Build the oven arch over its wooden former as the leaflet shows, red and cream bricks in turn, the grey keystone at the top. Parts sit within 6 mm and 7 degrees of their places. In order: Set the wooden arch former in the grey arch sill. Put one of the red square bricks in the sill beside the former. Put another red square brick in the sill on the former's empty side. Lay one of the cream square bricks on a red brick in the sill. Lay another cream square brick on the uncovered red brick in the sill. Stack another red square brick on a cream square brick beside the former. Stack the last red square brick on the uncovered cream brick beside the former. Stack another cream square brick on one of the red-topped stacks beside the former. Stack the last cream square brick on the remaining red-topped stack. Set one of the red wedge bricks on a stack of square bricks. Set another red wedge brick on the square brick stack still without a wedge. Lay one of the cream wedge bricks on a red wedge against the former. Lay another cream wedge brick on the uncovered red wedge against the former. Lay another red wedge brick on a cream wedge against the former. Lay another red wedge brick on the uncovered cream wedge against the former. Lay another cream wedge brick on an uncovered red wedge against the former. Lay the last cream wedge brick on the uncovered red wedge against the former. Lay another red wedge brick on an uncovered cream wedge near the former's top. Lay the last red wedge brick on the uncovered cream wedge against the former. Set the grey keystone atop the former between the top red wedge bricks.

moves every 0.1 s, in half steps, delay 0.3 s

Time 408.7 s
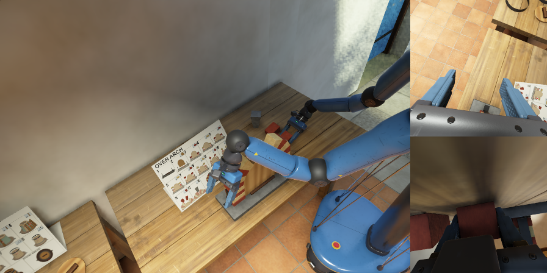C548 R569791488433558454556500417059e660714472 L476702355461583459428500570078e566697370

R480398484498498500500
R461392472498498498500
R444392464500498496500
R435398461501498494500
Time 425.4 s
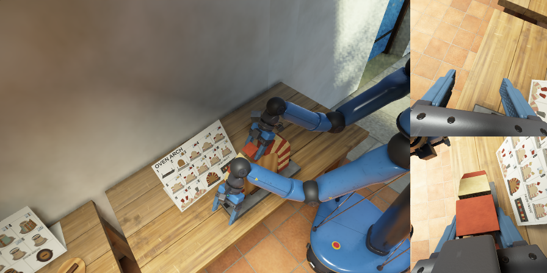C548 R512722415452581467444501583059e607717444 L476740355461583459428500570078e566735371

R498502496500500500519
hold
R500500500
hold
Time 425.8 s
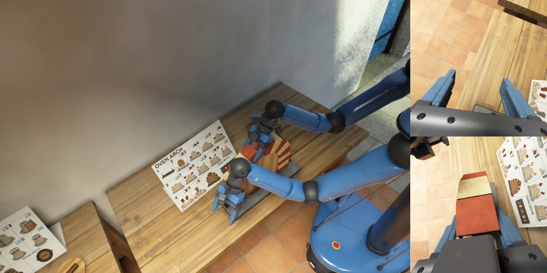C548 R511723413452581467444500583059e607717443 L476740355461583459428500570078e566735370

hold
hold
R513480509
R526458515
R533444522
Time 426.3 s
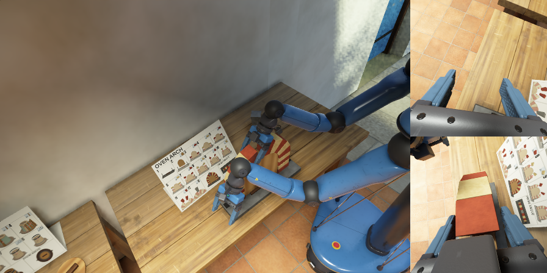C548 R511723413452581467444501583078e607717443 L477740355461583459428500570078e566735370

R535440528
R532438549496508498500
R526442574490516499500
R522458602485524496500
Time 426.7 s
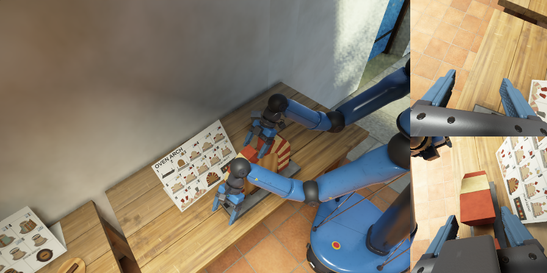C548 R516714417452581467444500583078e606716445 L477740355461583459428500570078e566735370

R520478623485530492500
R518506629487534489500
R516536627490534487500
R513558619494532485500
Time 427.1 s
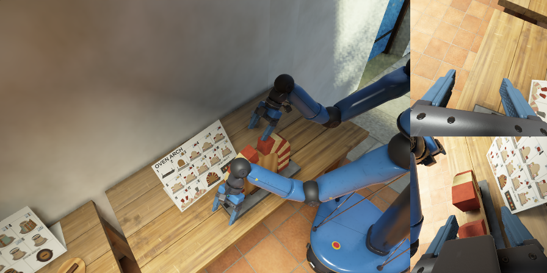C548 R521703435449580468456508589078e605716456 L477740355461583460428500570078e566735370

R513570613498530484500
R512580609502526486500
R512586607504524485500
R514586605505522487500
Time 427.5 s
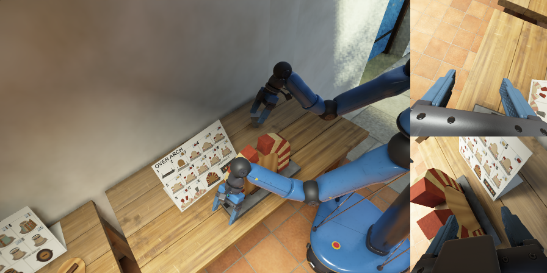C548 R524712463450583475481518597078e610721468 L477740355461583459428500570078e566735371

R514588603507522487500
R515588601509520487500
R515588601511518487500
R516588603511518489500
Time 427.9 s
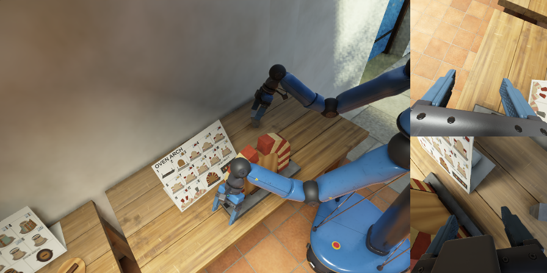C548 R527731487455588486500516599078e616725476 L477740355461583459428500570078e566735370

R518586603511516489500
R519578596511514489500
R516566585511512491500
R511548563509508493500
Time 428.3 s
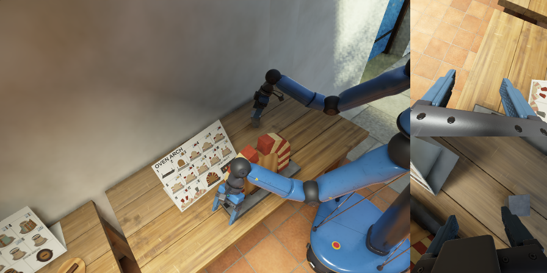C548 R530751509463593498515509598078e620727482 L477740355461583459428500570078e566735370

R506530540506504497500
R502514518504502500500
R501504506502502500500
R500498500
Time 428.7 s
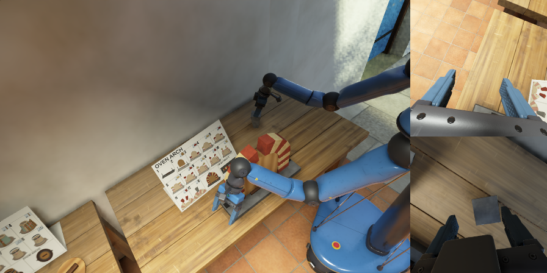C548 R533765526470595506523501597078e620725486 L477740355461583459428500570078e566735371

hold
R500502498
R498522500
R496544500
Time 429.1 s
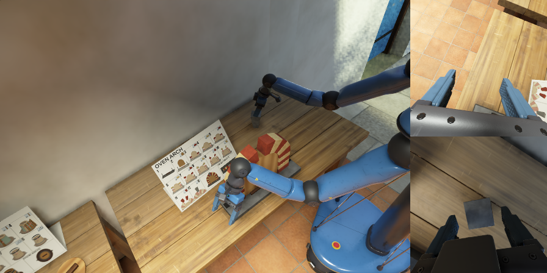C548 R533766527470595507524500597078e620725486 L477740355461583459428500570078e566735370

R494556501
R492560501
R494554501
R496542500500500500464
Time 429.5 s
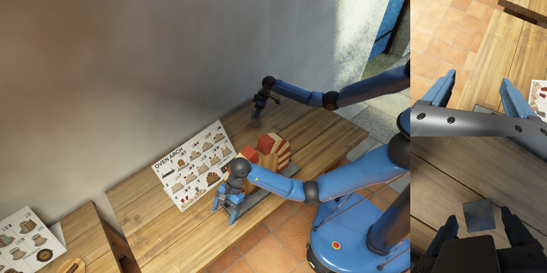C548 R532773527470595507524500597078e620725486 L477740355461583459428500570078e566735371

R498524500
R498508500
R500500500
hold
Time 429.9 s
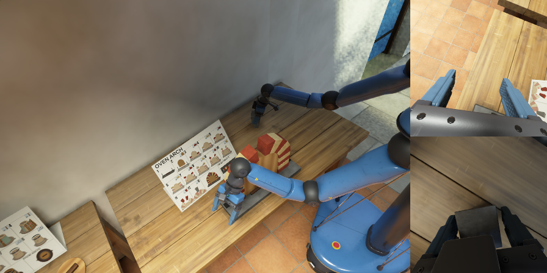C548 R531784528470595507524500597078e619724486 L477740355461583459428500570078e566735371

hold
hold
hold
hold
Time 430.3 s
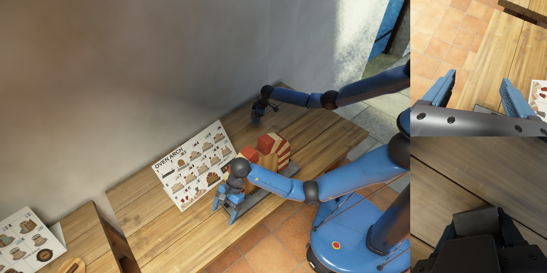C548 R531784528470595507524500597059e619724486 L477740355461583459428500570078e566735371

R500478500
R500458496
R496446484500498502500
R498446466500494500500
R493446434500488500500
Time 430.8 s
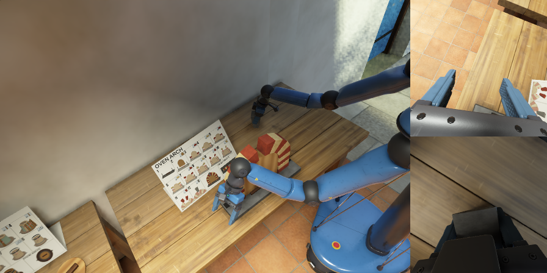C548 R531782528470595507524500597059e619724486 L476740355461583459428500570078e566735370

R488444407500482500500
R486444391502478498500
R487444387502472498500
R487446385500466498500
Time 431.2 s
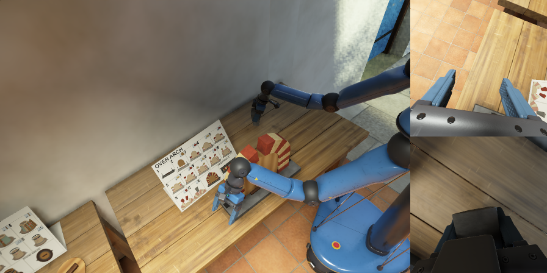C548 R530771517470595505518500598059e620727481 L477740356461583459428500570078e566735370

R487446387498462498500
R488450395500470498500
R490456409500482500500
R492466432498490500500
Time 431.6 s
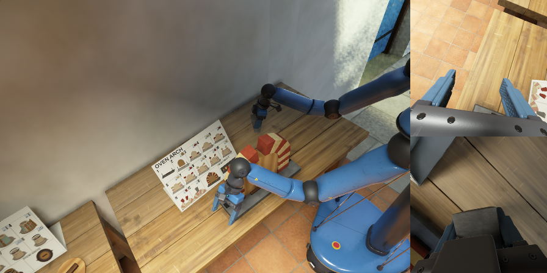C548 R527760493471596499495499600059e617728471 L476740355461583459428500570078e566735370

R495476458
R498486480
L502498500
R502494500
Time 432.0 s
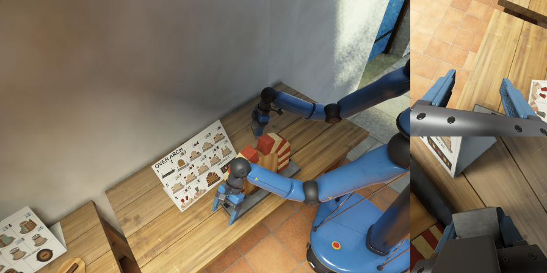C548 R525753475472596495483500598059e615726465 L476740355461583459428500570078e566735370

hold
hold
hold
hold
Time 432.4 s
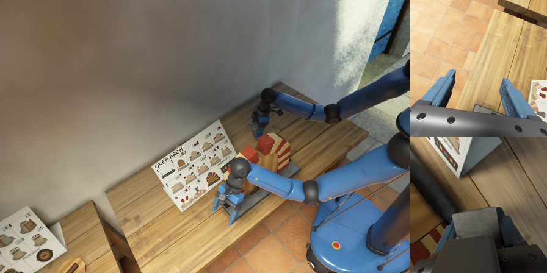C548 R525752474472596495483500598059e614726465 L476740355461583459428500570078e566735370

R502494498
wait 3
R502492500 L502496500
R502482500e498484500 L502484500e500486500
R502466500e500468500 L502470500e500470500
R502452500e498458500 L502456498e500458500
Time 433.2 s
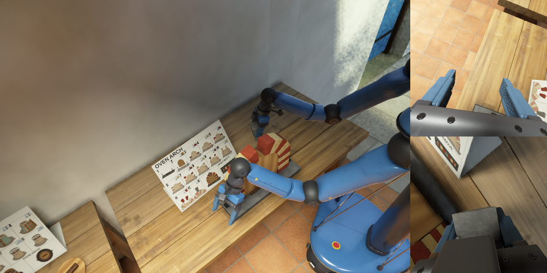C548 R525751474472596495482500598059e614726465 L476740355461583459428500570078e566735370

R504444500e496454500 L504448498e496456500
R502444500e496454500 L502448500e496456500
R502450500e498456500 L502454500e498458500
R502456500e500458500 L500458500e500458500
